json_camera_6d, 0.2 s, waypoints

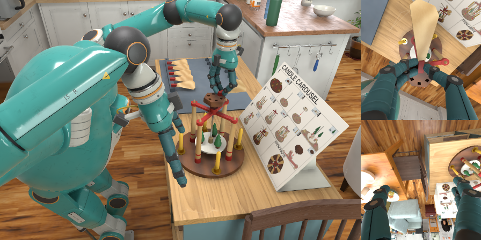R -4 65 566, 33 74 58, -8 -60 80, 126, tips 0 -75 146, 12 74 147, -12 74 147. L 136 -99 908, 0 80 60, 63 47 -62, 9, tips 0 13 145, 12 -13 147, -12 -12 146. Base. Camera 728, 1 -80 -60
{"right": {"position": [-0.004, 0.065, 0.566], "rotation": [-0.939, 0.314, 0.141, -0.079, -0.595, 0.799], "gripper": 0.126, "thumb": [0.000, -0.075, 0.146], "index": [0.012, 0.074, 0.147], "middle": [-0.012, 0.074, 0.147]}, "left": {"position": [0.136, -0.099, 0.908], "rotation": [0.776, -0.381, 0.503, 0.631, 0.467, -0.620], "gripper": 0.009, "thumb": [0.000, 0.013, 0.145], "index": [0.012, -0.013, 0.147], "middle": [-0.012, -0.012, 0.146]}, "base": [0.000, 0.000, 0.000]}

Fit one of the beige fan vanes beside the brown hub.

{"right": {"position": [-0.004, 0.064, 0.566], "rotation": [-0.939, 0.314, 0.141, -0.079, -0.595, 0.800], "gripper": 0.126, "thumb": [0.000, -0.075, 0.146], "index": [0.012, 0.074, 0.147], "middle": [-0.012, 0.074, 0.147]}, "left": {"position": [0.136, -0.099, 0.908], "rotation": [0.776, -0.381, 0.502, 0.630, 0.467, -0.620], "gripper": 0.000, "thumb": [0.000, 0.010, 0.144], "index": [0.012, -0.009, 0.145], "middle": [-0.012, -0.009, 0.145]}, "base": [0.000, 0.000, 0.000]}
